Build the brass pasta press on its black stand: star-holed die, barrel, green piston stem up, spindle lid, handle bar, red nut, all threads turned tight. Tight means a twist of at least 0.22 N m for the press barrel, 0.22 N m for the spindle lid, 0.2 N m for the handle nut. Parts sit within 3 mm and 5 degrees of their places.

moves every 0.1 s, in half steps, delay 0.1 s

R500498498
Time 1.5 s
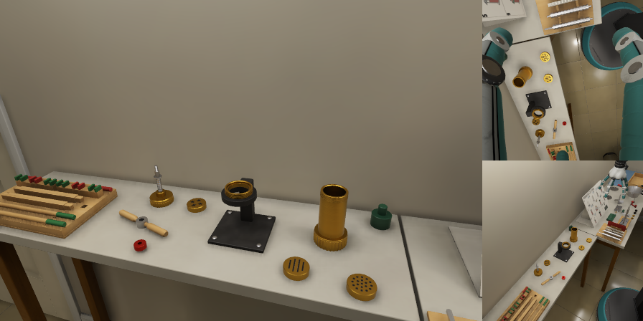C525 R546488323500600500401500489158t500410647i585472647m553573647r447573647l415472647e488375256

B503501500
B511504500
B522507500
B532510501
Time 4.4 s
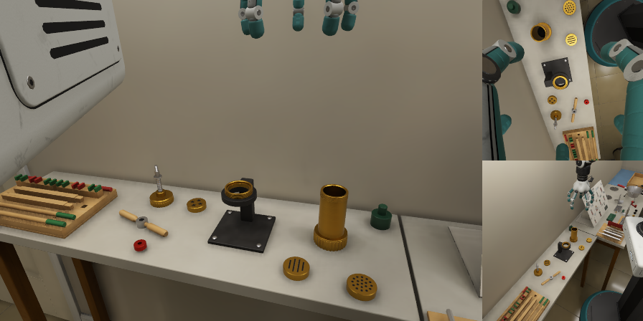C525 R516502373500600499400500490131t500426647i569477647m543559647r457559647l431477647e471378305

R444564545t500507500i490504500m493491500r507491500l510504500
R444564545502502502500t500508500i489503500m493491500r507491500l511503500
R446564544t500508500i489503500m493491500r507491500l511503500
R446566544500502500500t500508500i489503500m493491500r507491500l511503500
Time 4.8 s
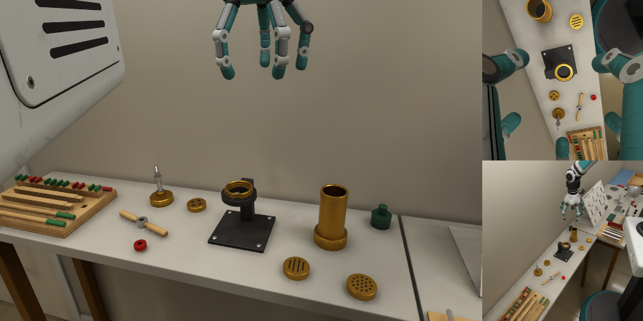C525 R503517383500600500400500492108t500433647i557482647m535548647r465548647l443482647e472383317

R446566544500502500500t500509500i489504500m493491500r507491500l511504500
R448566542502502500500t500509500i489504500m493491500r507491500l511504500
R448566542t500509500i495502500m497495500r503495500l505502500
R446566542502502502500t500509500i495502500m497495500r503495500l505502500
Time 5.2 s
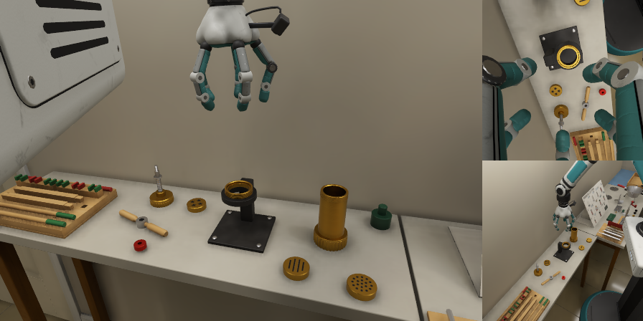C525 R491533393501600499400500493084t500444647i544486647m527538647r473538647l456486647e471392331

R446564542t500510500
R446564544t500506500
R446564546500502500500t500506500
R446562546t500504499i495501499m497496499r503496499l505501499
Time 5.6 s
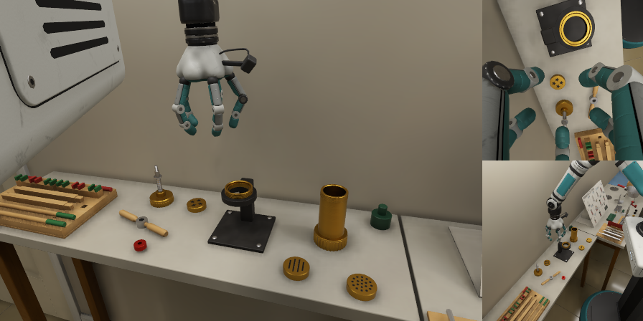C525 R480546402500600500400500494070t500454647i540487647m525534647r475534647l460487647e467403344

R450562545i499500500m500500499r500500499l501500500
R455560540t500501500m500501500r500501500
R471550525502502502500
R484538512
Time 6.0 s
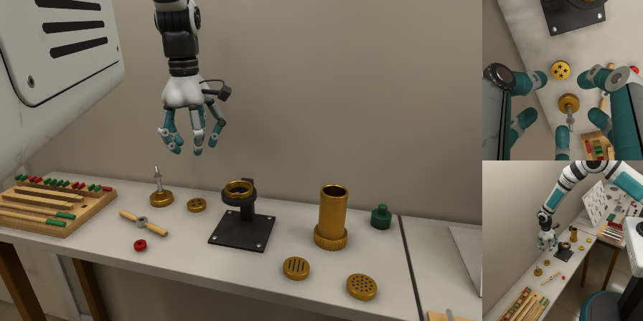C525 R468562414500600499400500495065t500459646i538488647m524532646r476532646l462488647e461417355

R497518503
R500504500
hold
hold
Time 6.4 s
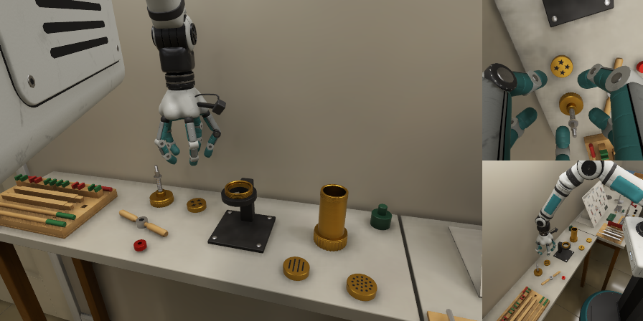C525 R465567416500600500400500496066t500459647i538488647m524533647r476533647l462488647e461422357

hold
hold
R501496496
R503496495
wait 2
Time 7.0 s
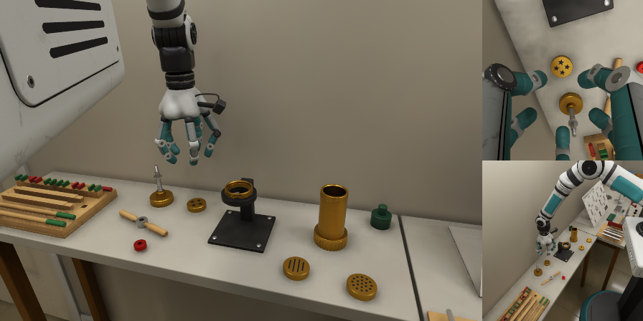C525 R466567416500600500400500496066t500459647i538488647m524533647r476533647l462488647e461421357

hold
R500514498
R502532498
R502556500
R504576501
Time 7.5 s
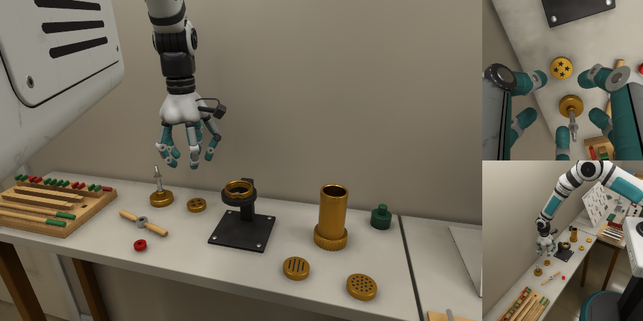C525 R466571416500600500400500496066t500459647i538488647m524533647r476533647l462488647e461424358

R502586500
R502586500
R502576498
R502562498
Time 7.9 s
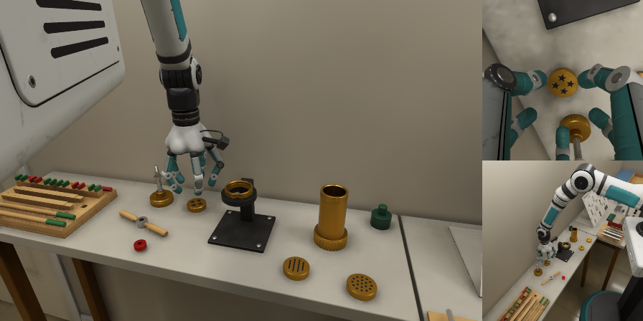C525 R466589416500600499400500496066t500459647i538488647m524533647r476533647l462488647e462439364

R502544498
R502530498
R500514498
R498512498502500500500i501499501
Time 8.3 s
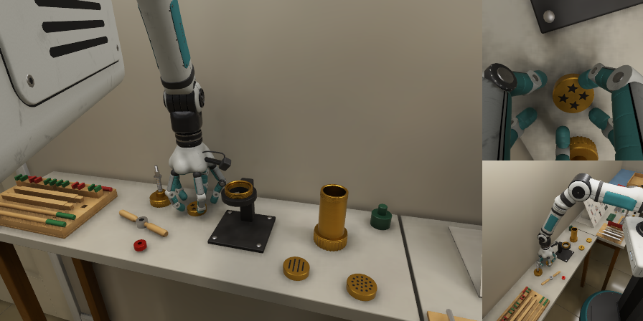C525 R466599416500600499400500496066t500459647i539488646m524533647r476533647l462488647e462449365

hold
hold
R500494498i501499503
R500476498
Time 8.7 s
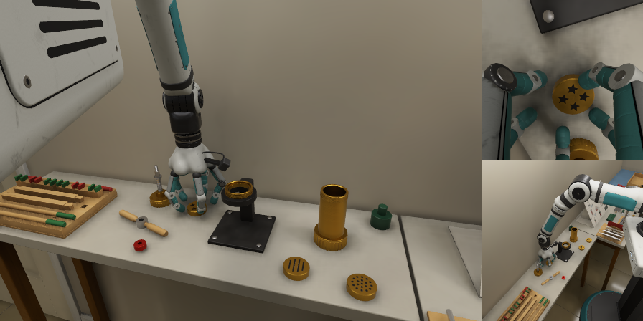C525 R466600416501600498400501496066t500459647i539488645m524533647r476533647l462488647e461449365

R502460498504494501500
R503450497502486502500
R504456491500470502500i495502500
R505466487500456500500i496502499
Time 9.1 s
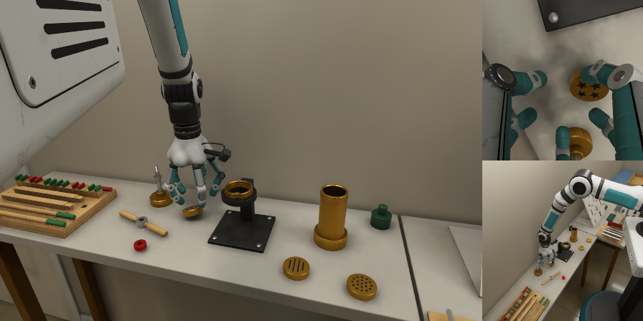C525 R466594416500600500400500493066t500459647i543485648m524533647r476533647l462488647e462442364

R503474487500456500500i498501499
R501478487500462500500
R499484488500466500500
R498492492500470500500
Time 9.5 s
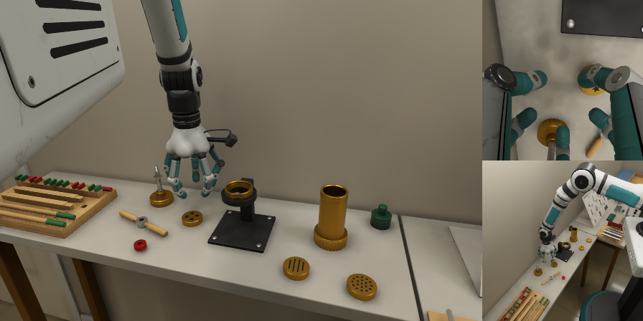C525 R467587413500600500408500460066t500459647i538487647m524533647r476533647l462488647e462436363

R499506494500480500500
R499518496500488500500
R502514498
R502504498
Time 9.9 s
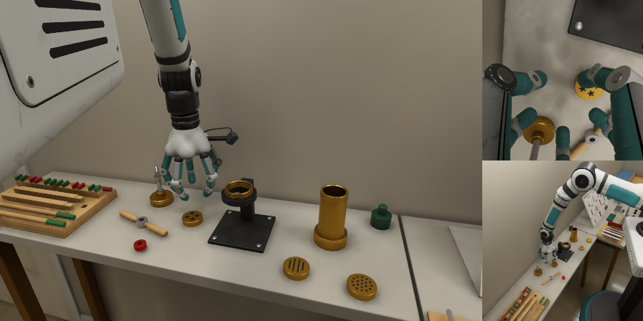C525 R466588412500600500416500445066t500459647i538487647m524533647r476533647l462488647e462436363

hold
hold
R501488494500496500500
R499480484500490500500
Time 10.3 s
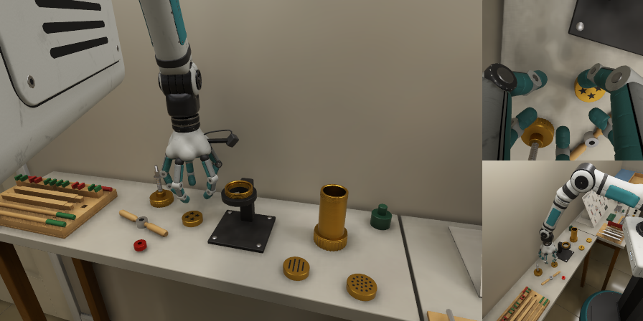C525 R467589412500600500417500445066t500459647i538487647m524533647r476533647l462488647e462437363

R495478468500480500500
R495480456500472502500
R496486460500472502500
R498496470500478500500
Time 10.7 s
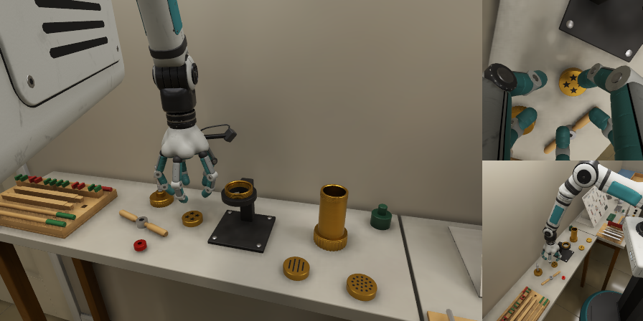C525 R466584405500600500427500431066t500459647i538487647m524533647r476533647l462488647e462431361

R500512482500486500500
R500522490500494500500
R501516496
hold
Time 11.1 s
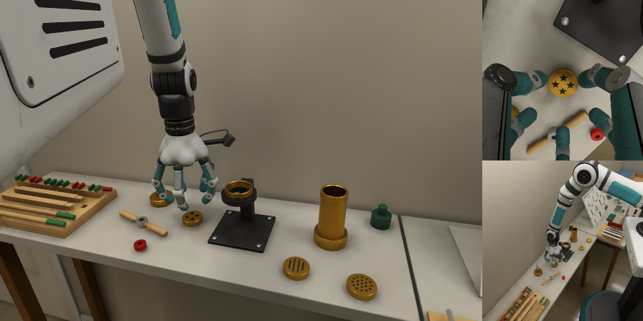C525 R465587402500600500434500425066t500459647i538487647m524533647r476533647l462488647e462431361

hold
hold
R502514500
R502532500
R502544498
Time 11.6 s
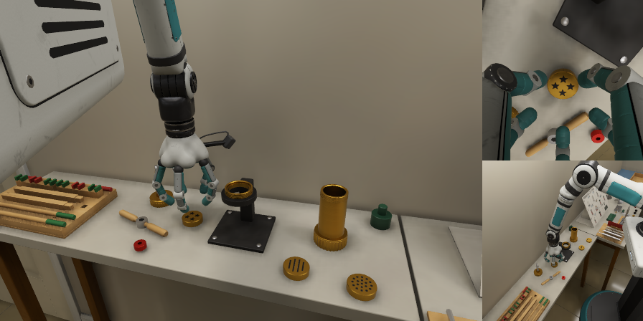C525 R465589402500600500434500425066t500459647i538487647m524533647r476533647l462488647e462432362

R502550498
R502542498
R500528498
R500514498
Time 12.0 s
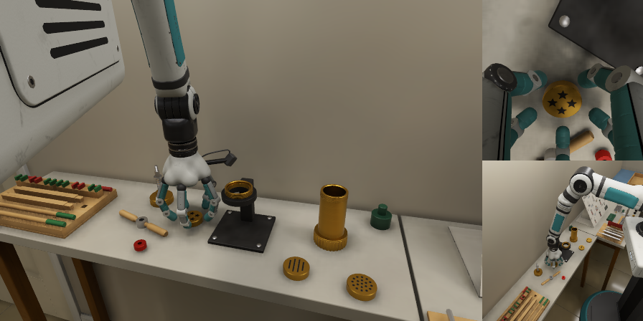C525 R466599402500600500434500425066t500459647i538487647m524533647r476533647l462488647e462442364

hold
hold
Rt500502500i498501500m499498500r501498500l502501500
Rt500506500i494502500m497495500r503495500l506502500
Rt500509500i491503500m495493500r505493500l509503500
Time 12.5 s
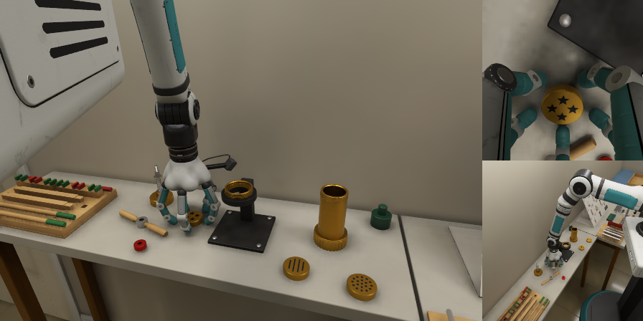C525 R465601402500600500434500425066t500459647i538487647m524533647r476533647l462488647e462443364

Rt500511500i489503500m494491500r506491500l511503500
Rt500506500i494502500m497495500r503495500l506502500
Rt500505500i495502500m497495500r503495500l505502500
Rt500503498i495502497m497496498r503496498l506502497
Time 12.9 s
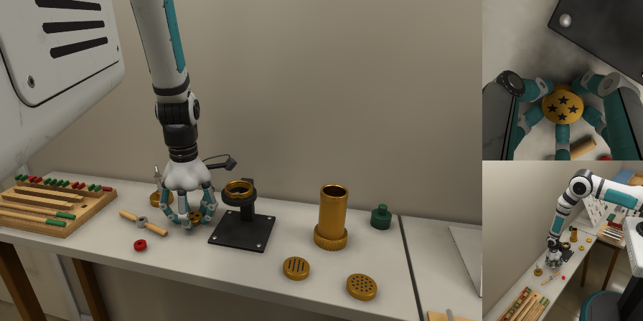C525 R465601402500600500434500425047t500469647i529490647m519526647r481526647l471491647e462443364

Rt500508496i488504494m493491495r507490495l513504494
R502496500t500513494i482506491m489486491r511485491l519505491
R500478500i481506491m489485491l519506490
R500456500r511485492l519506491
R500428500
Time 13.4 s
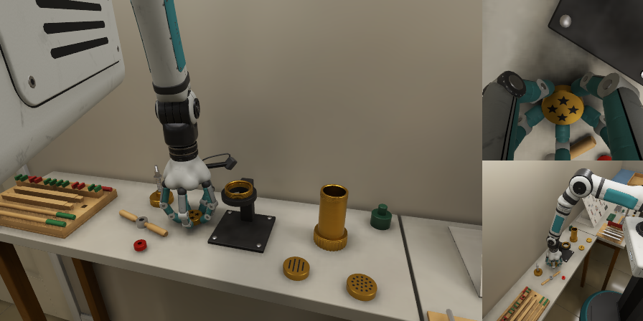C525 R465600402500600500434500425042t500471646i527491646m517524646r483524646l472491647e462442364

R506408499
R521402493
R537406482
R551416473
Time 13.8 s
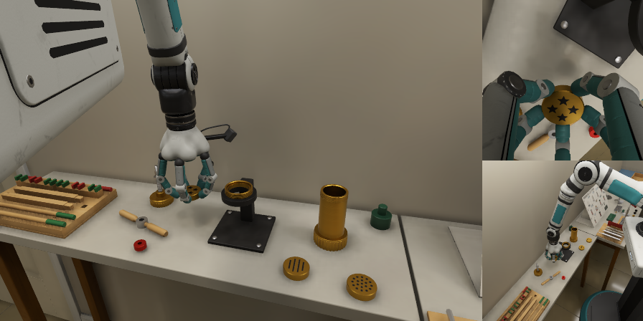C525 R467581402500600500434500425042t500471646i527491646m517523646r483524646l473491647e463426359

R564426466
R573436460
R577444459
R568452463
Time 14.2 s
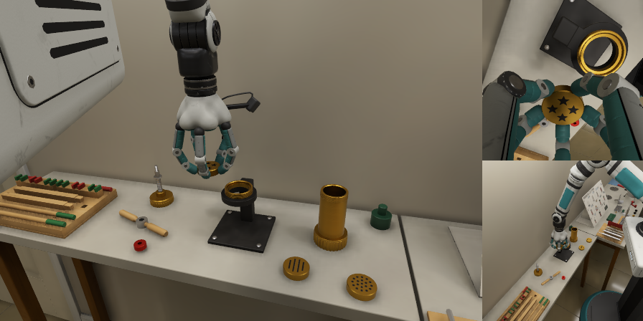C525 R481565395500600500433500425042t500471646i527491646m517523646r483524646l473491647e470411349

R554460468
R536480478
R520500488
hold
